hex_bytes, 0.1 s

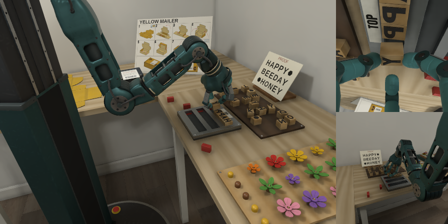R 132 407 781, 1 90 43, -98 -8 19, 28, tips 0 -24 152, 20 12 153, -16 9 151. Base. Camera 1317, -4 49 87, 100 9 0

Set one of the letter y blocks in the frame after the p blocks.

81580181F800800800E978008008007F4800803800800800800800800
